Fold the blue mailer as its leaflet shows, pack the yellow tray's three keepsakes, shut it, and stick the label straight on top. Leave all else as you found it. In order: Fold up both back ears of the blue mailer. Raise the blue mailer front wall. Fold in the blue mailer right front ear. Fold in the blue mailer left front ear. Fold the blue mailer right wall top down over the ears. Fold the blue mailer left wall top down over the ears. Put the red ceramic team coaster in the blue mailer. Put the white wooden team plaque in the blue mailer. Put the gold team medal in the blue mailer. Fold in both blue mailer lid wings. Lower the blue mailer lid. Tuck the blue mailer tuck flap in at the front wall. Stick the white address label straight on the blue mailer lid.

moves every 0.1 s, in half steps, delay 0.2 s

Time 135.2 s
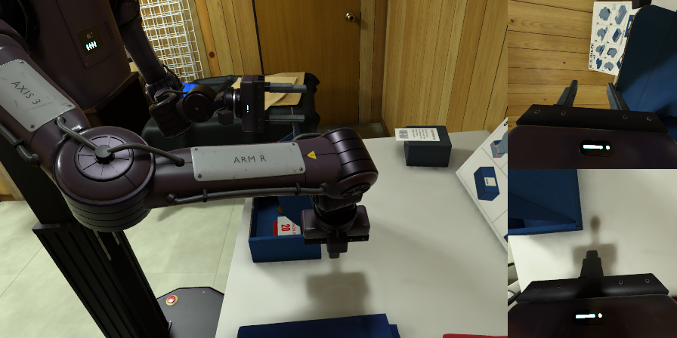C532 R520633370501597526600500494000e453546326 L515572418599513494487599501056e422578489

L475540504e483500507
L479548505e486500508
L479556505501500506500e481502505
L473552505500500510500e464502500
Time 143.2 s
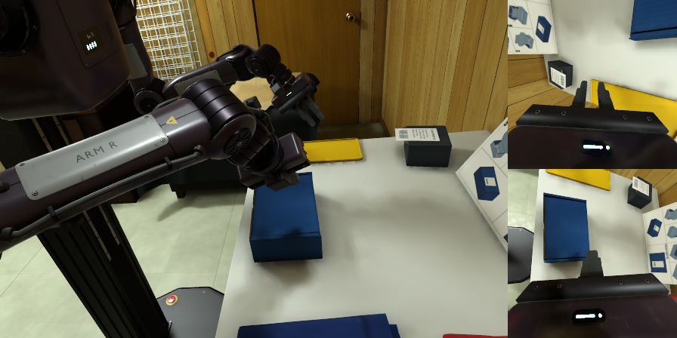C532 R505595384534577554593463494000e424540301 L531606468558580486422560517020e413580487

R500500502500500500500 L592466579497506483500e580478520
L595480553497506481500e567476524
L597500525495504479500e557476522
L602520495494500475500e553478509
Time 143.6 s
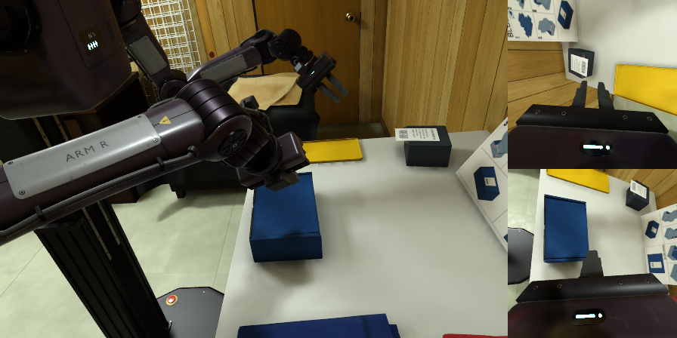C532 R505595384534576555592462495000e422538299 L552599485567572481431569519020e430577489

L601532479493498472500e554478495
L560524482497498483500
L515506492
L496498499
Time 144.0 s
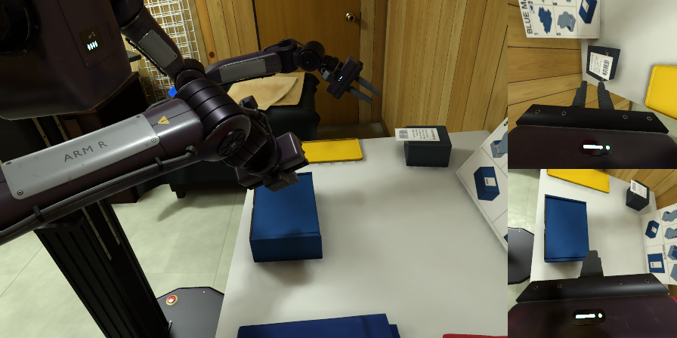C532 R505595384534576555592462495000e422538299 L575604484578558476444581516020e442571491

L494498499500500498500
hold
hold
hold
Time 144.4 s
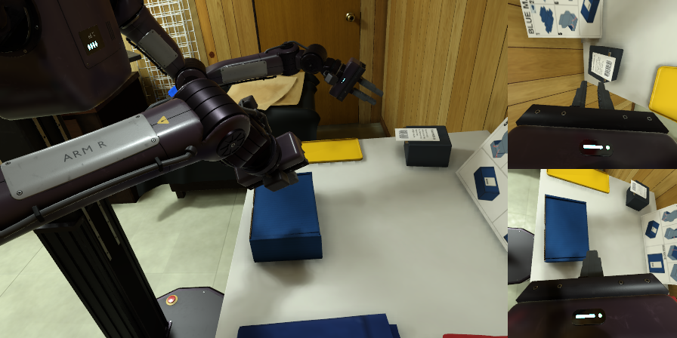C532 R504594384534576555592462495000e422538299 L575604483579557477445582516020e443571491

hold
R498502502 L498502502
R498514502e506516503 L496514501e504514499
R498530502e504534501 L496528501e504532499
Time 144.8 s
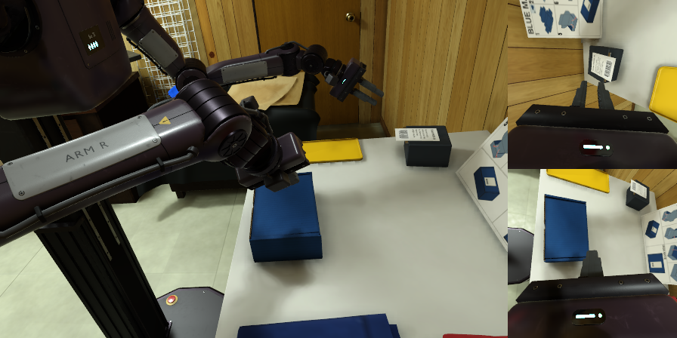C532 R505595384534576555592462495000e422538299 L575605483579557477445582517020e443571491

R498542500e504546503 L498544500e506540499
R498550500e501548504 L500550500e506538501
R498548500e501546504 L498548502e504538501
R498542502e504542503 L498540502e504538499
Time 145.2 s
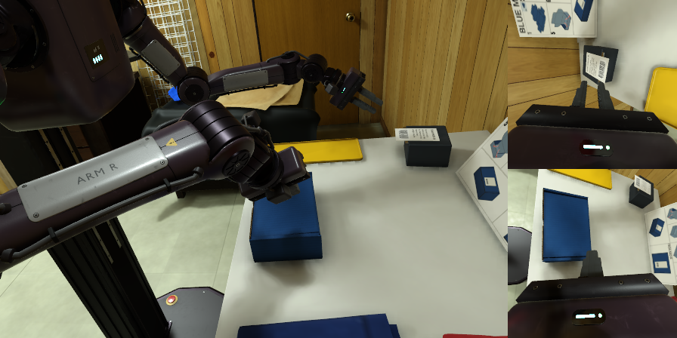C532 R505603384534576555592462495000e422544299 L575613483578558477445582516020e443577491

R498536502e504542503 L496536501e504538499
R498534500e504542503 L498534500e504538499
R496534499e504542501 L498534500e506538501
R498526500e504538501 L498526500e506538501
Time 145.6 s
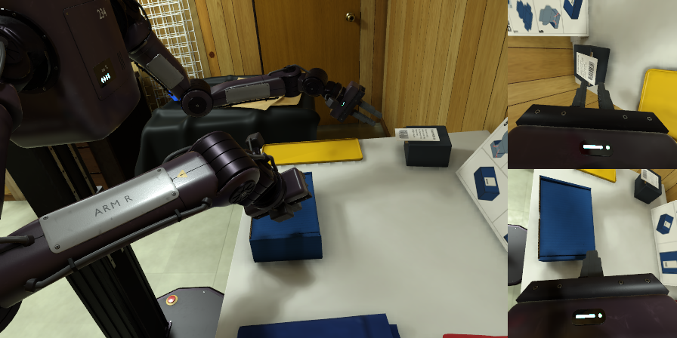C532 R505612384534576555592462495000e422554299 L575622483579557477445582517020e443586491

R498512500 L498512502e504520499
hold
R498498502
hold
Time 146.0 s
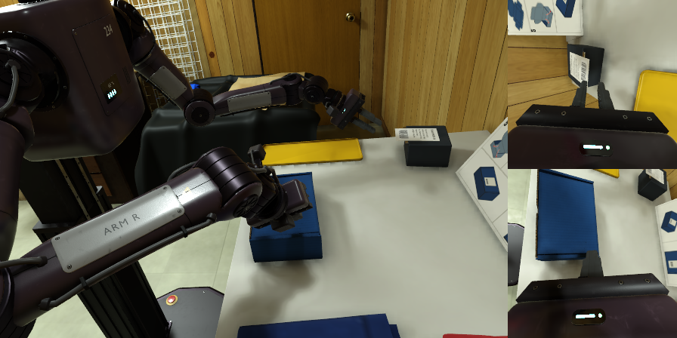C532 R505617384534576555592462495000e422560299 L575627483579558477445582517020e443594491

hold
L513508496494500485506
L526518490491500472500
L528522491489500468500
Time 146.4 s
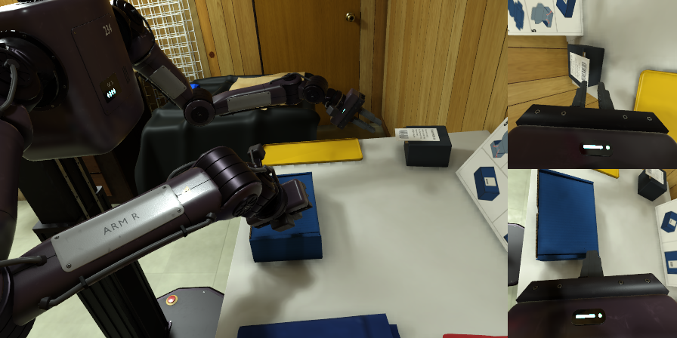C532 R505617384534576555592462495000e422561299 L576627483580556477446583516020e443594491

L530518491489500468500
L532512489494500477500
L532502489496500487500
L530494491
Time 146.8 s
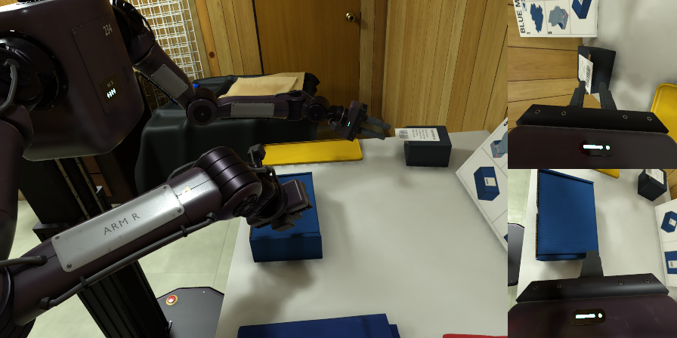C532 R505617384534576555592462495000e422561299 L583632481590535473467594510026e446593489

L521492494
L511494496
hold
hold
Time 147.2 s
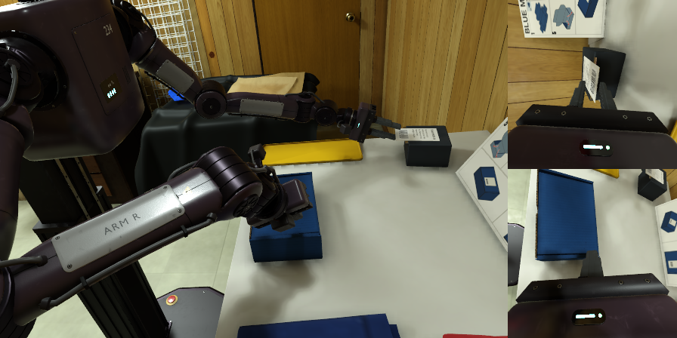C532 R505617384534576555592462495000e422561299 L589631479591531473470595508026e453588488

L496498501500500500474
hold
hold
hold
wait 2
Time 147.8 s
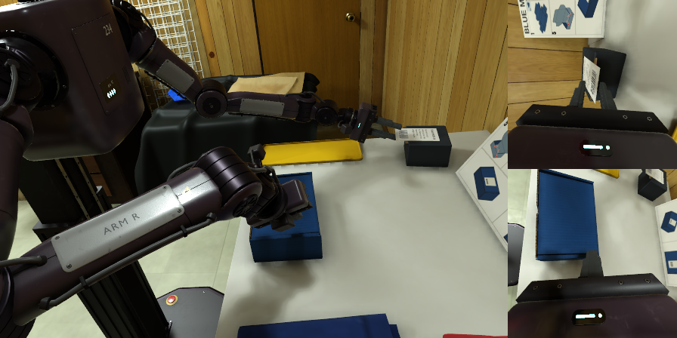C532 R505617384534576555592462495000e422561299 L589631479591531473470595509026e454587488

hold
hold
L491494503
L485482506
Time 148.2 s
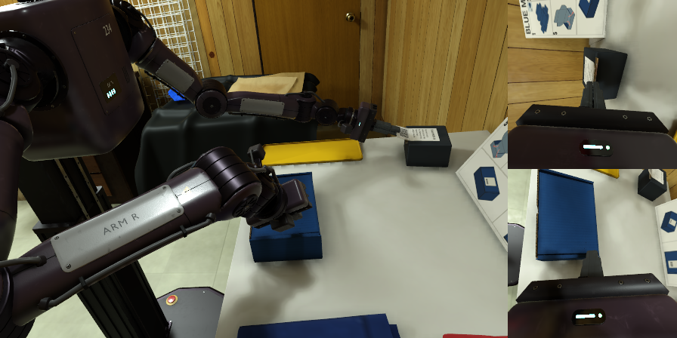C532 R505617384534576555592462495000e422561299 L590631479591530472471595509000e454587488

L468460509
R496498499 L451446514
L425444522500500500500e428538504
L406448529502500502500e414538506
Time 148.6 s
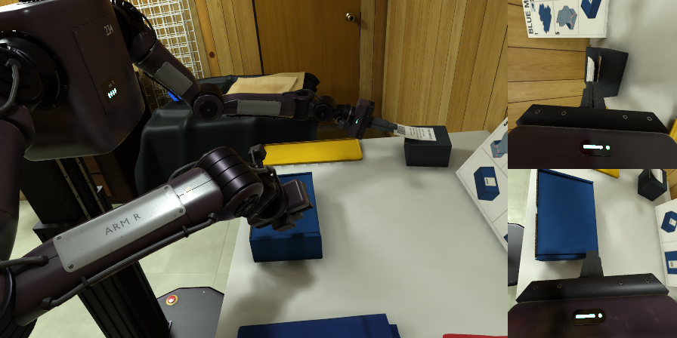C532 R505617384534576555593462495000e422560299 L587627480591531473470595509000e449591488

R500500500500502500500 L397450531501500504500e412530513
L398452525e415522512
L405468486500496502500e415520486
L414484443500492502500e414518457
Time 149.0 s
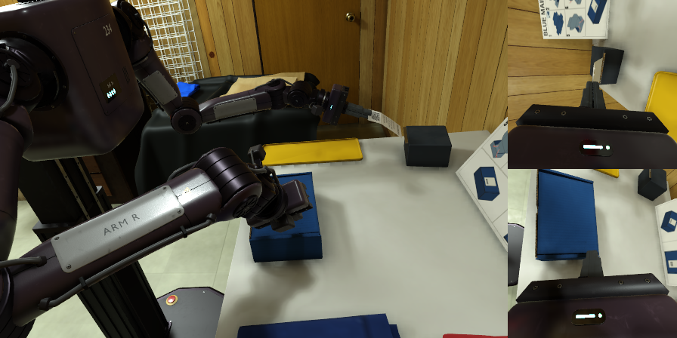C532 R505617384534576555592462494000e422561299 L567615485590533473468594509000e429599490

R498500498 L420490419500490500500e413512440
L422494412500488498500e412504434
R498500500 L421496414500488498500e412496432
L421496416498488500500e414486433
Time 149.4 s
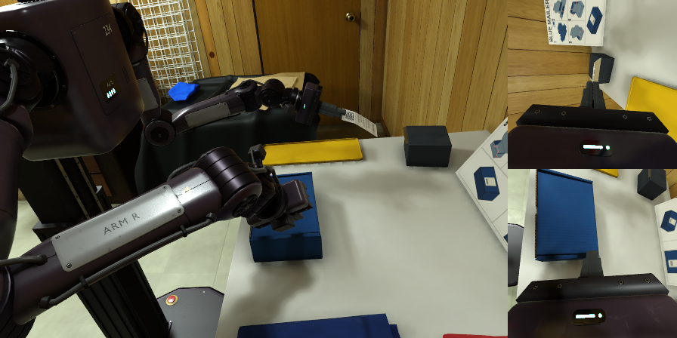C532 R505617384535576555592462494000e422561299 L548610476591535478466594508000e409603483

L421494416498488500500
L421494416500488500500e426476467
L423496416500488500500e440480498
L421498416500490498500e454482510
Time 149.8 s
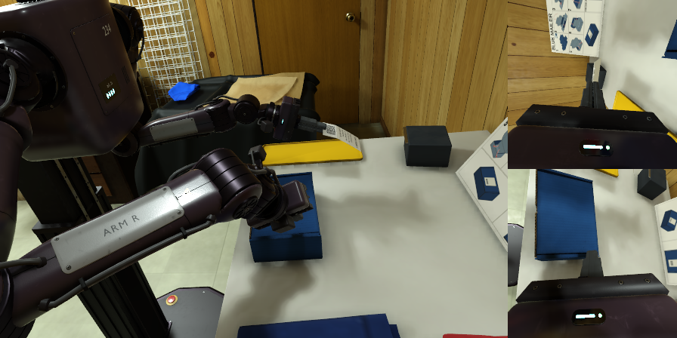C532 R505617383535576555592462494000e422561299 L530609456593534486466594504000e389600468

L421504416501492496500e461482505
L423510414499496496500e465482494
L424512412499500494500e474486500
L426512412499500494500e480490501
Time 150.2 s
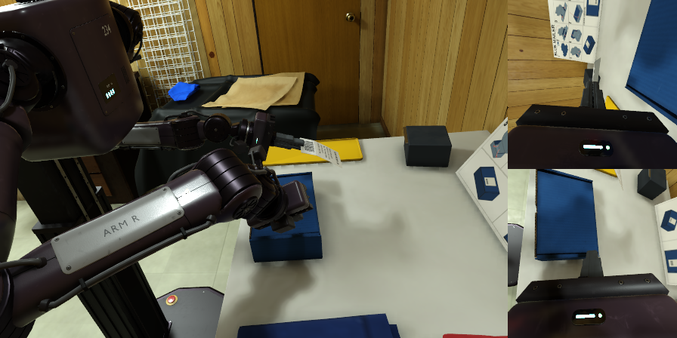C532 R505618383535576555592462494000e422561299 L511610434594533494467594502000e374594468

R500498502 L429518419499500494500e493496505
L435522430499500492500e496496499
L457516456
L479506482498500498500
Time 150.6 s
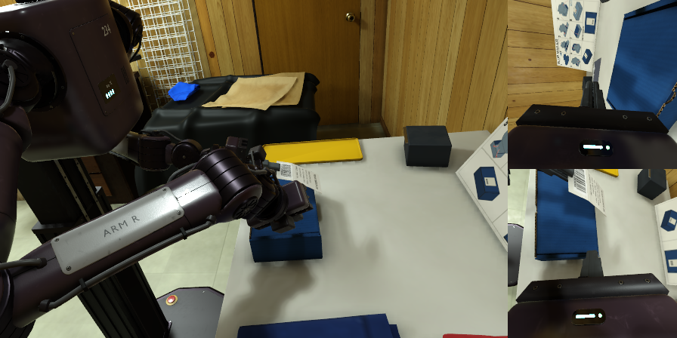C532 R505617383535576555592462494000e423561299 L495613415596528494472596502000e371592469

L492502497
hold
L500498502
hold
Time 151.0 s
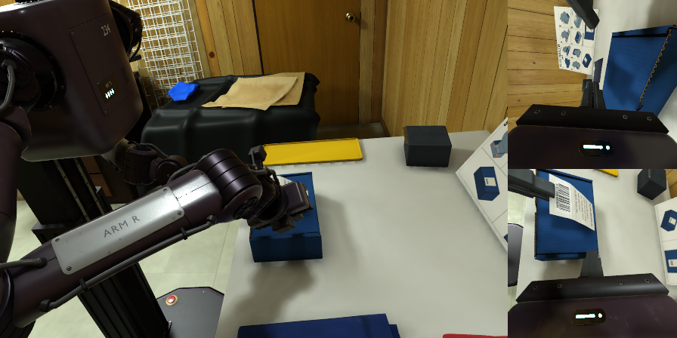C532 R505618383535576555592462494000e423561299 L490615411596526494474597501000e370592468

hold
hold
hold
R497498504
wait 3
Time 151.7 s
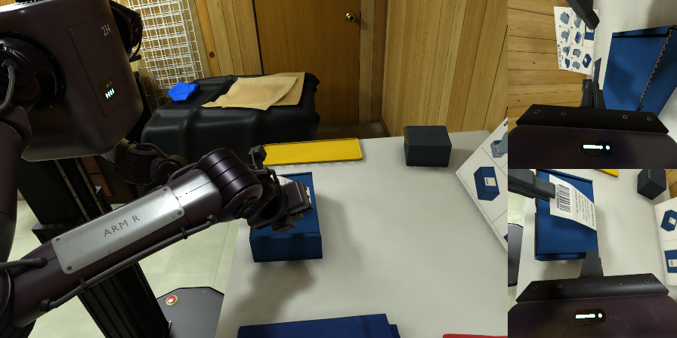C532 R505617384535576555592462494000e423561299 L491615411596526494474597501000e370592468

R498506522 L491516505500500498500
R499514540 L485534506
R502516547 L485540506502502500500
R502514547 L485540506
R500514547 L485540504
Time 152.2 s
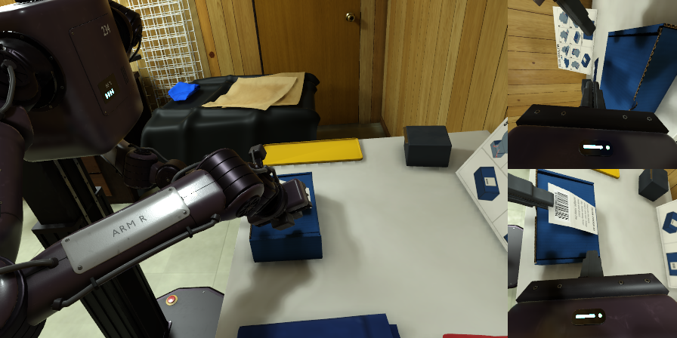C532 R505619388535576555592462494000e424564301 L489619411597525494475597501000e370592469

R499514544 L487538502
R500514545 L492530501
R502516547500502500500 L496520501
R503528553 L497508504
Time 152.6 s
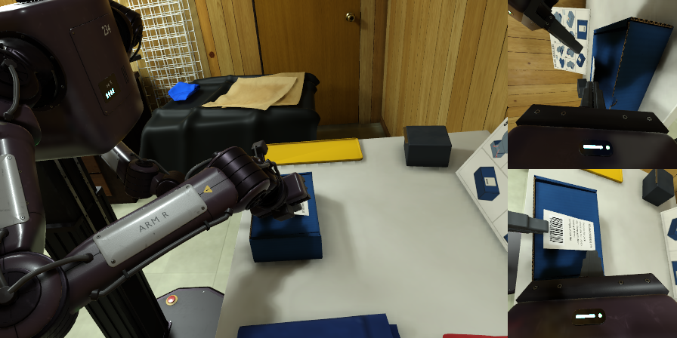C532 R506623398534576555592462494000e429569307 L486628411596526493474597502000e370592470

R504536558
R501534543
R498524522
R498516510 L498500502
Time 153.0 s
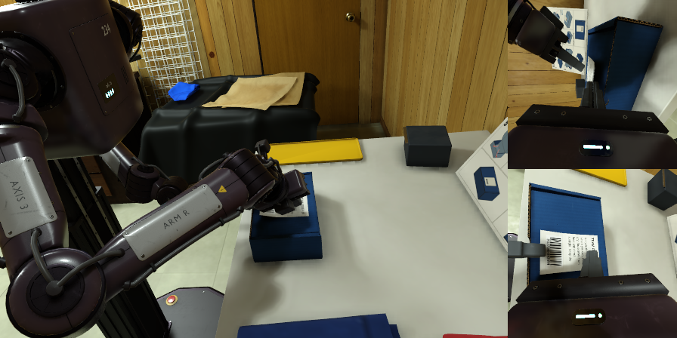C532 R507629409535576555593463493000e433576314 L486630411596526493474597502000e370592471

R497516504
hold
L498498500500500500512
L498496500
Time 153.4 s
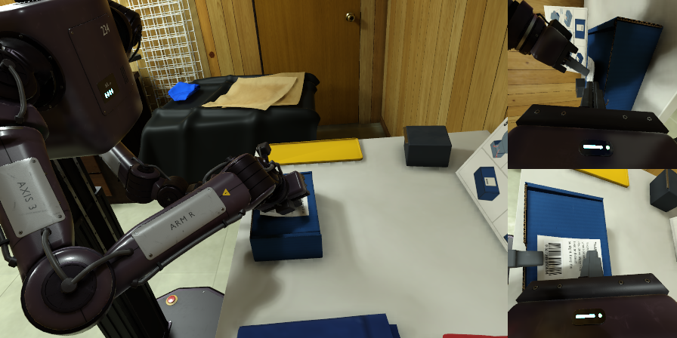C532 R507632411535575555592462493000e433577316 L486630412596526494474597502000e371592470

L498492500
hold
hold
hold
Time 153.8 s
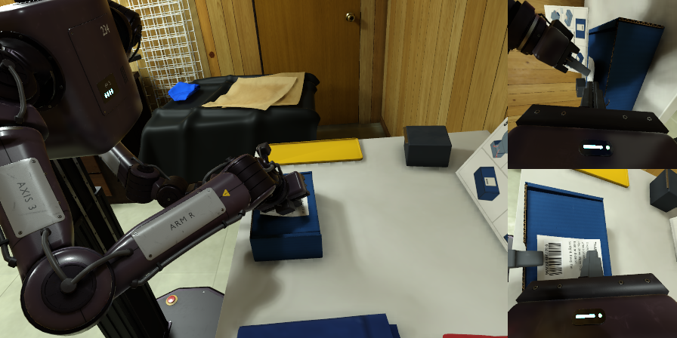C532 R507632412535575555592462493000e433577316 L486630412597526494475597502000e371592470

L494498501
L477498502
L462496506
L456492507
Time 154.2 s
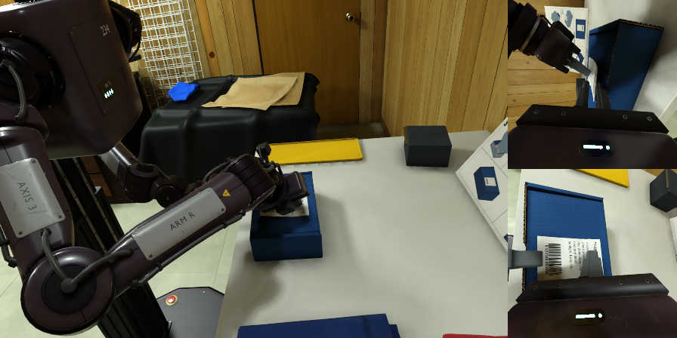C532 R507632412535575555592462493000e433578316 L486629411596526494474597503012e370592470

R495512505 L460488509
R489498504 L483482530499500504500
R479486506 L505478552499500506533
R458490507 L514478563501500506500
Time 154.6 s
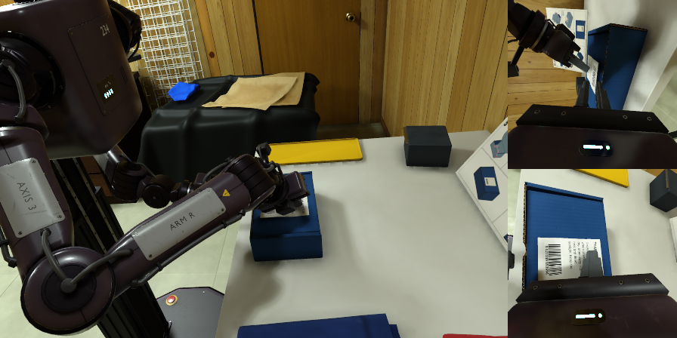C532 R507632412536575555592462493000e433578316 L477628412596526494474597503012e365588474

R446500505 L515480565501500506500
R461514503 L515488565501500506500
R486520502 L517496566501500506500
R498514500 L521498565499500506500
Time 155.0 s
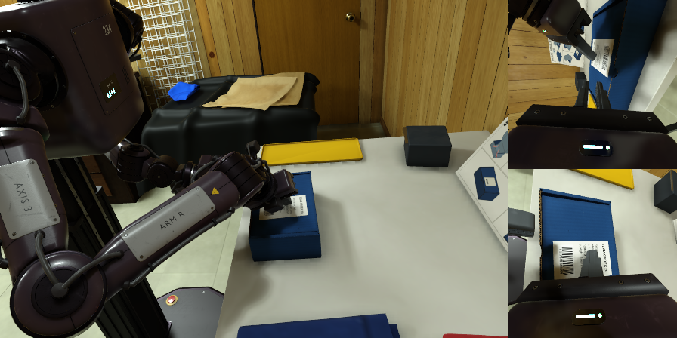C532 R499631413535576555592463493000e429577314 L480624425595531494469595503021e363587483

R496510499 L523500567499500506500e502492539
R488496500 L523500567501500506500
R475484502 L521498566501500506500
R457488505 L517496566501500506500
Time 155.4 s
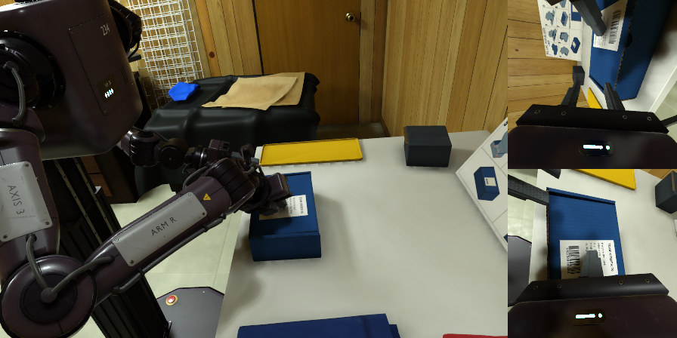C532 R498632413535575556592462493000e428577313 L484623439593535493465594503045e363585493

R446500505 L514496561501500506500
R463514504 L508498538
R487520502
R498516500 L502498500
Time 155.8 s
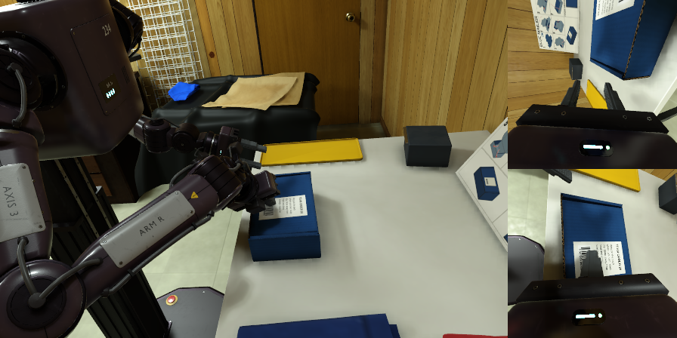C532 R490630413535576555592463493000e424577311 L489623454591540493460592504045e365583503

hold
L500500500
hold
hold
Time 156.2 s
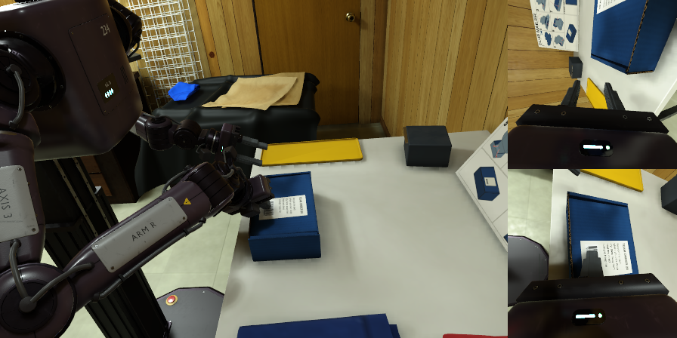C532 R488632413535575556592462493000e423577311 L489622455591541494460591504045e366582504

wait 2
R490484476498500502540
R484458449498500502540
R493446434500500500540
R503452425500498500540
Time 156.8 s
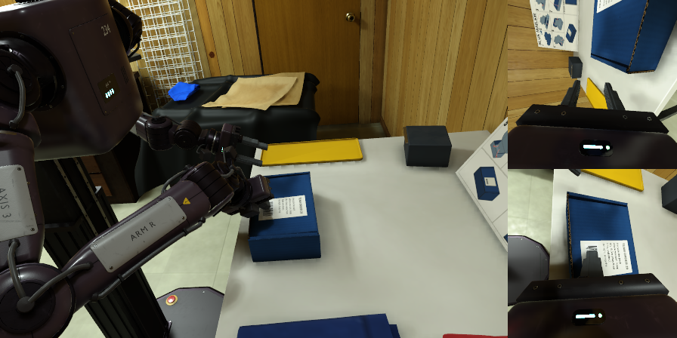C532 R487631411535576555593463493000e422576309 L489623455591541494459591504045e366583504

R509456424
R511456425
R511458425
R508460428
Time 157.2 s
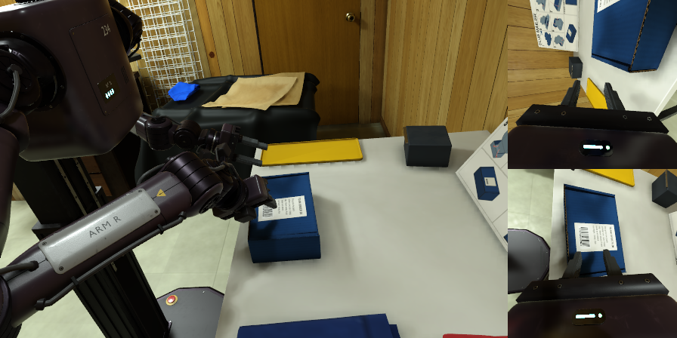C532 R488620395534576555593463494045e417562299 L489622455591541494460591504045e365582504

R503476456
R500492488
hold
hold
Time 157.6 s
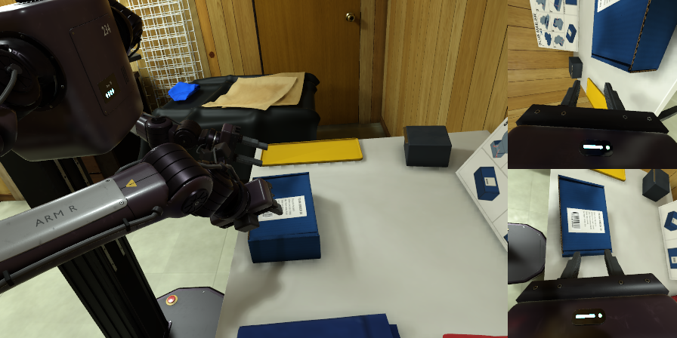C532 R490613381534576555593463494045e412550292 L489622455591541494460591504045e365582504

hold
hold
hold
hold
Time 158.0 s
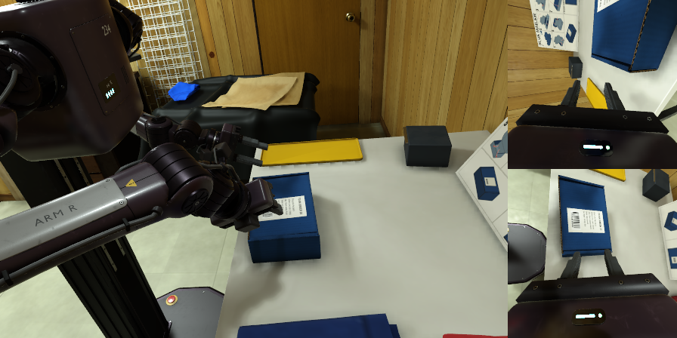C532 R490613381534576555593463494045e412550292 L489623455591541494460591504045e365582504

hold
hold
hold
hold
